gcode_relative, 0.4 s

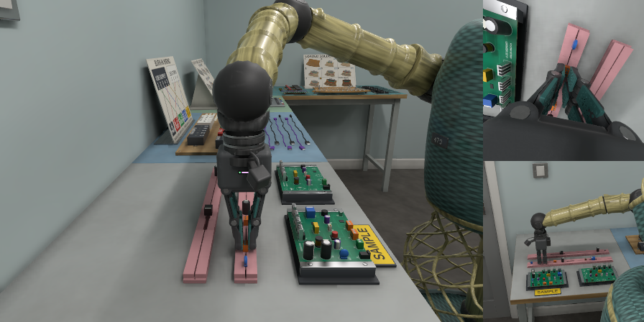R 701 286 36, -1 0 -100, 100 -7 -1, 8. Camera 729 772 327, -5 -95 -32, -100 5 -1

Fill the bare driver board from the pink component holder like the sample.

G91 G1 X-13.2 Y-17.1 Z31.6 A0.0 B0.0 C0.0 S0.3
